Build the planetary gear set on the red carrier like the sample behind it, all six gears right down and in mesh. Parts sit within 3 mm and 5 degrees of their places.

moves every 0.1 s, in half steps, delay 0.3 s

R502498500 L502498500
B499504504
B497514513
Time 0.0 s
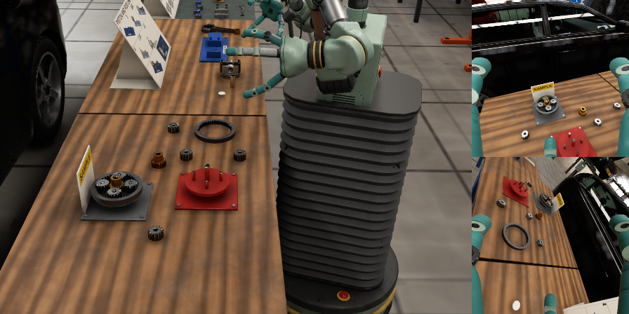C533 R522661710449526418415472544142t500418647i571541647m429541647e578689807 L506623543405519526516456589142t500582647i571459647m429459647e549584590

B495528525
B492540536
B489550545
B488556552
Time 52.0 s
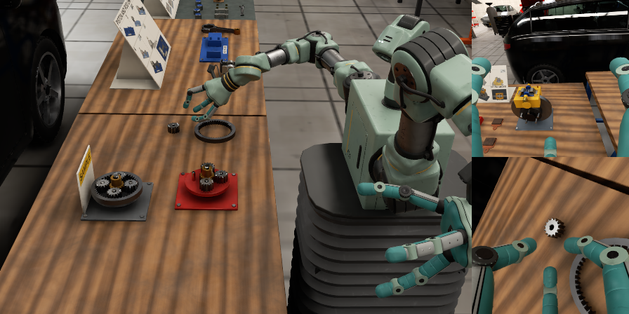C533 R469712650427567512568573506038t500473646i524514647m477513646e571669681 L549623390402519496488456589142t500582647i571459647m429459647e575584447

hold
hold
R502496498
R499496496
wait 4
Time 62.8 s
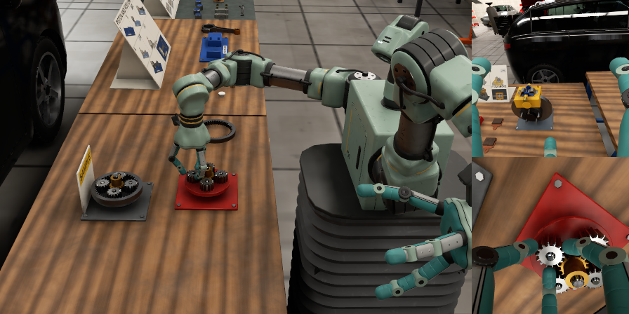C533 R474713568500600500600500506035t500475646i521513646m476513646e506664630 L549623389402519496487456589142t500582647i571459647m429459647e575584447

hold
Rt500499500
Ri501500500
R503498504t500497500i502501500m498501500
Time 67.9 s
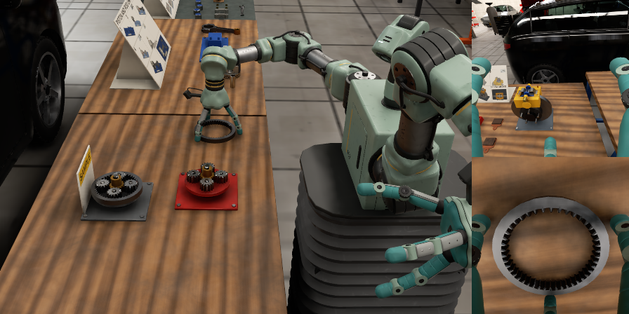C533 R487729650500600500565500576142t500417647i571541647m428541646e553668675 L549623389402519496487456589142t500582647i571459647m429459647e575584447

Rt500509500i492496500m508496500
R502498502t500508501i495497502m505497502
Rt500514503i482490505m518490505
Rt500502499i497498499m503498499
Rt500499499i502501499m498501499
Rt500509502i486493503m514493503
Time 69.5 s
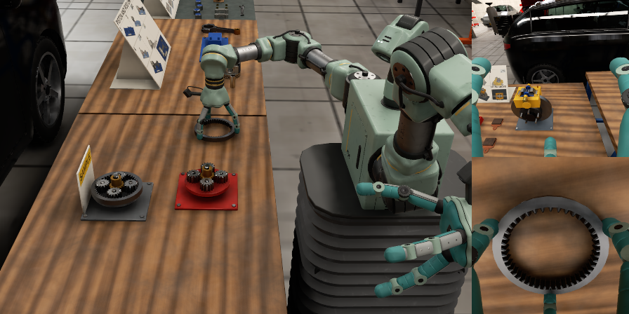C533 R487725650500600500565500576128t500428648i563535649m437535649e553666675 L549623390402519496487456589142t500582647i571459647m429459647e575584447

R499422385502506500500
R499452367502508500500
R499474355500508500500
R500484350500508500500
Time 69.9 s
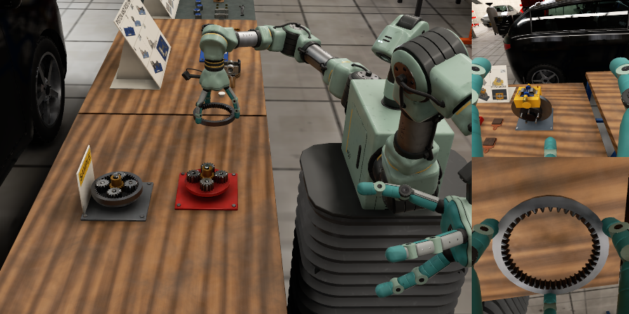C533 R487707641500600499567501574128t500428648i563535649m437535649e547659672 L549623390402519495487456589142t500582647i571459647m429459647e575584447

R500488350500508500500
R500490350500508500500
R500490350
R500490350498506500500
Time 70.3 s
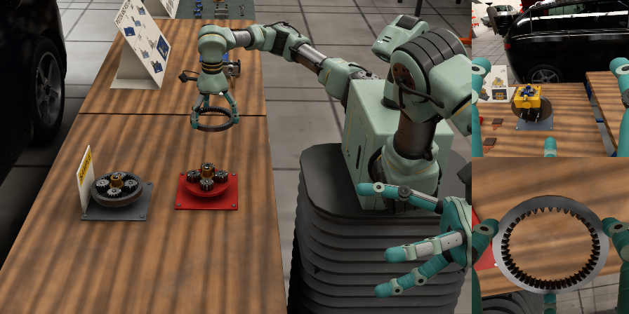C533 R486703619500600500570500571128t500428648i563535649m437535649e534658664 L549623389402519495487456589142t500582647i571459647m429459647e575584447

R500490350498506500500
R501492352498506500500
R500504361498506500500
R500518377
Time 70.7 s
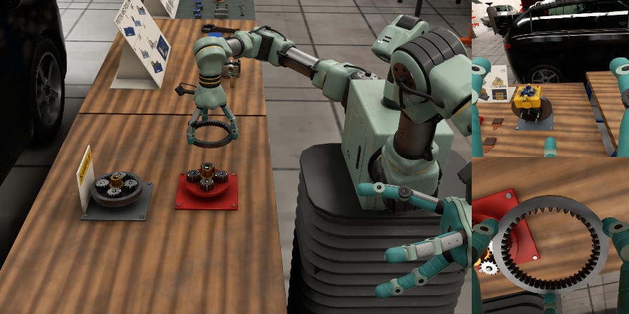C533 R485703595500600501573500569128t500428648i563535649m437535649e520658650 L549623389402519495487456589142t500582647i571459647m429459647e575584447

R501536411500504500500
R502544445
R502534475t500532502i459478500
R503518492
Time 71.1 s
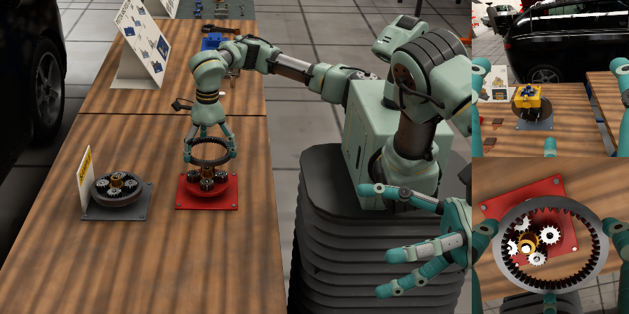C533 R484704572500600500575500566128t500428648i563535649m437535649e509660635 L549623389402519495487456589142t500582647i571459647m429459647e575584447

R502504500498500502500
hold
hold
hold
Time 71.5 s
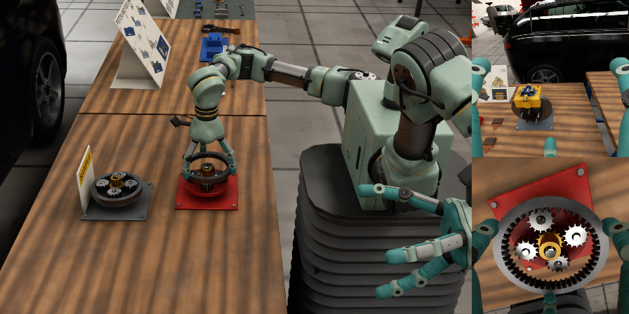C533 R484710567500600501575499566128t500428648i563535649m437536649e508663632 L549623389402519496487456589142t500582647i571459647m429459647e575584447

hold
hold
R503494504
hold
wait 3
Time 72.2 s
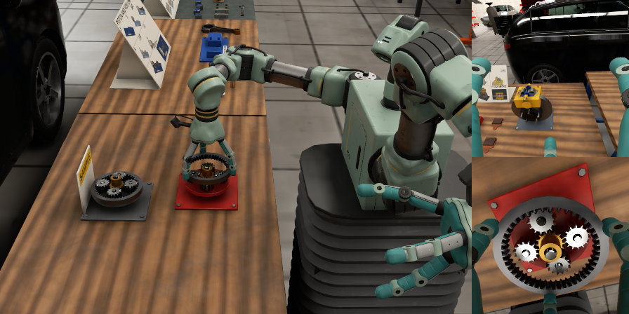C533 R484711568500600500575500566128t500428649i563535649m437536649e508663633 L549623389402519496487456589142t500582647i571459647m429459647e575584447

R502498502
R502502502500502500500
R502508502
R502510502
R502510500
R502510500
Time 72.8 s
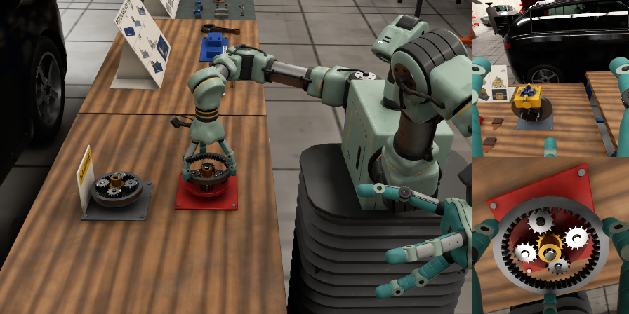C533 R484711568500600500576500565128t500428649i563535649m437536649e508664633 L549623389402519496487456589142t500582647i571459647m429459647e575584447

R502510500
R502510502
R502510502498496500500
R502508502498494500500
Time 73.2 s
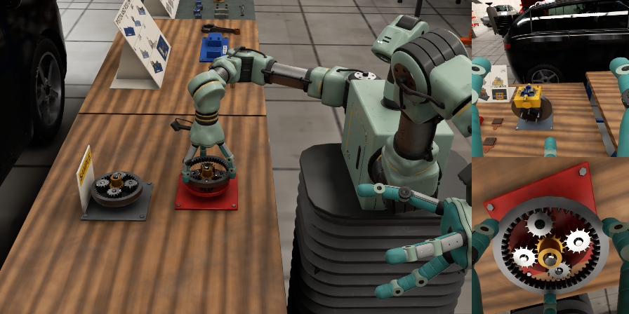C533 R484714568500600500576500565128t500428649i563535649m437536649e508666633 L549623389402519496487456589142t500582647i571459647m429459647e575584447

R502508502500492500500
R502508502500490500500i459479500m543476499
R502510502500490500500
R502508502500490500500
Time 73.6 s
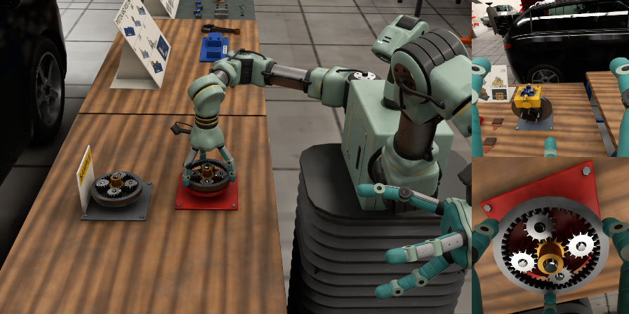C533 R484716567500600500575500567128t500428649i563535649m437536649e508667633 L549623389402519496487456589142t500582647i571459647m429459647e575584447

R502504502
hold
Ri460477500
hold
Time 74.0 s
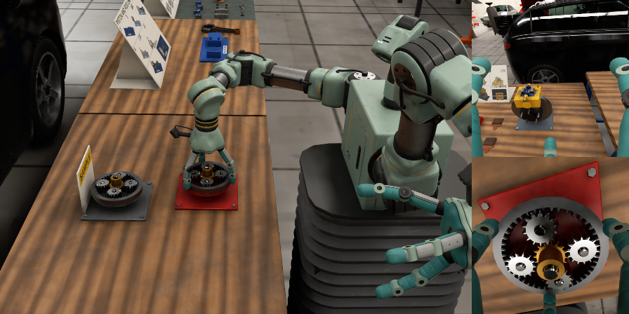C533 R484719568500600500571500570128t500428649i563536649m437535649e508668633 L549623389402519496487456589142t500582647i571459647m429459647e575584447

hold
R502498502t500518502i478488503m524487503
Rt500502501i498499501m502499501
Rt500499500i501501500m499501500
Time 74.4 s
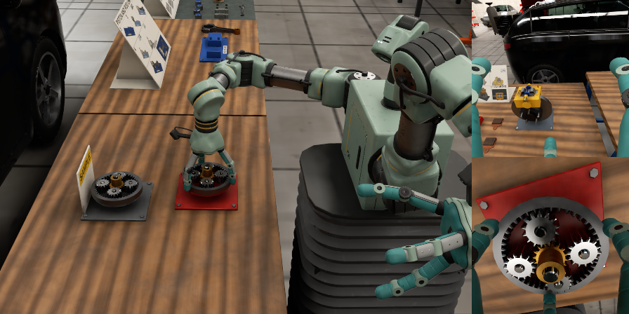C533 R484719568500600500571500571128t500428649i563536649m437535649e508668633 L549623389402519496487456589142t500582647i571459647m429459647e575584447

Rt500497500i502501500m498501500
Rt500497500i502501500m498501500
Rt500493499i502502500m498501500
Ri503502499m497503499
Ri503502499m497503499
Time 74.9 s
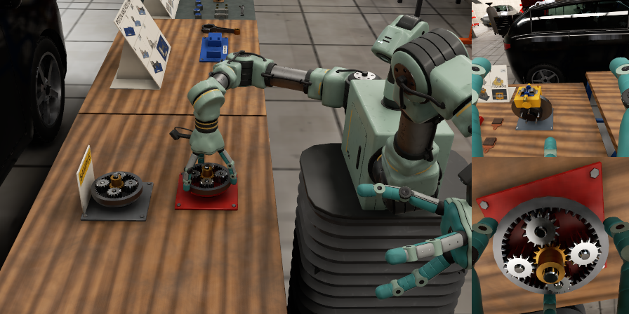C533 R484719568500600500571500571136t500424648i566537648m434537648e508668633 L549623389402519496487456589142t500582647i571459647m429459647e575584447

Ri503502499m497503499
hold
Ri502501499
hold
R502486502
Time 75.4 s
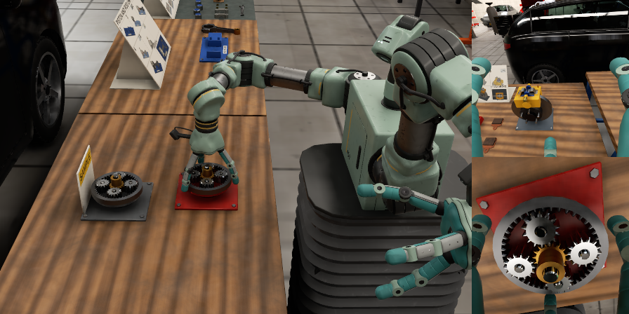C533 R484719568500600500570500571142t500418647i570540647m429541647e508668633 L549623389402519496487456589142t500582647i571459647m429459647e575584447

R502462502
R500436514499502504500
R497414537498504512500t500500499
R494410568498508525500
R488420597497510535500
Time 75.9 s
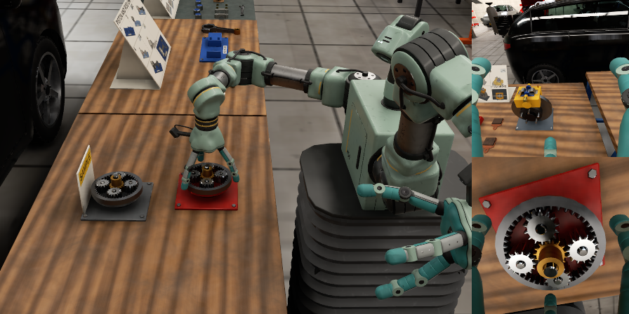C533 R484715568500600500571500571142t500418647i571541647m429541647e508665633 L549623389402519496487456589142t500582647i571459647m429459647e575584447

R486434613496514543500
R485448619495514545500
R485458617495514547500
R484462613495514547500
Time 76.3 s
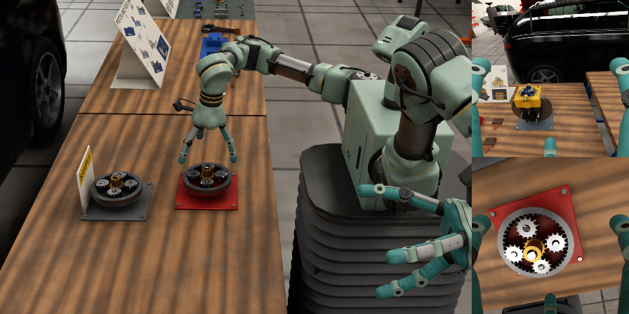C533 R482702580483599499573513567142t500418646i571541647m429541647e516658646 L549623389402519496488456589142t500582647i571459647m429459647e575584447

R484464613495516549500
R484464613495516549500
R483462618495516547500
R483462620496514545500
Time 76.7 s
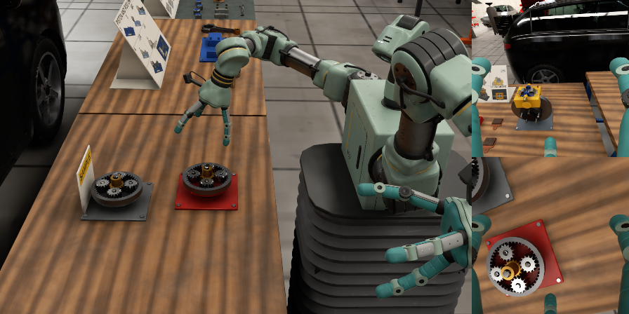C533 R478695599458591498572534560142t500418646i571541647m429541647e531659662 L549623389402519496488456589142t500582647i571459647m429459647e575584447

R483462616498512541500
R485468601499510533500
R489474576498508525500
R495484545
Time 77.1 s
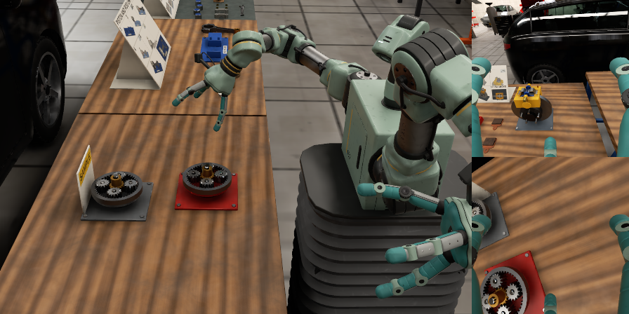C533 R474689618436577501565553554142t500418646i571541647m429541647e549663674 L549623389402519496488456589142t500582647i571459647m429459647e575584447

hold
hold
hold
hold
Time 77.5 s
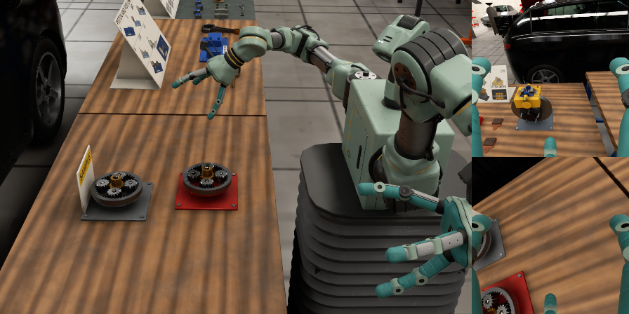C533 R473686628429570502561560551142t500418646i571541646m429541647e558664678 L549623389402519496487456589142t500582647i571459647m429459647e575584447

hold
hold
hold
R502498498
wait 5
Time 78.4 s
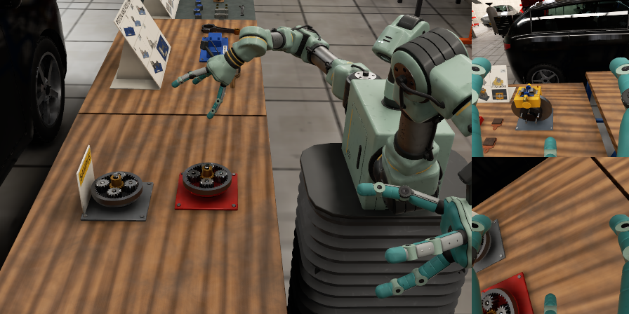C533 R473686628429570502561561551142t500418646i571541646m429541647e558664678 L549623389402519496487456589142t500582647i571459647m429459647e575584447

hold
hold
hold
hold
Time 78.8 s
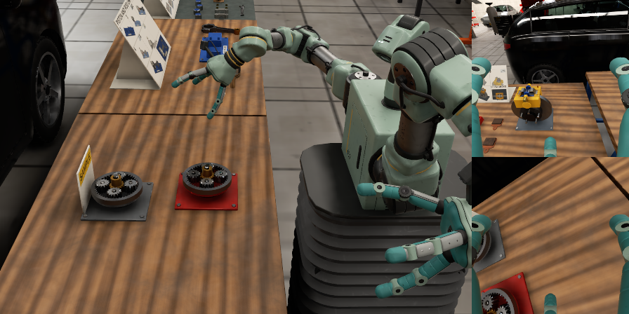C533 R473686628429570502561561551142t500418646i571541646m429541647e558664678 L549623389402519496487456589142t500582647i571459647m429459647e575584447

hold
hold
hold
hold
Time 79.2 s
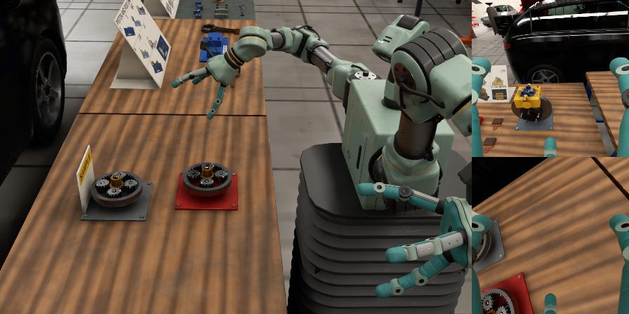C533 R473686628429570502561561551142t500418646i571541646m429541647e558664678 L549623389402519496487456589142t500582647i571459647m429459647e575584447

done
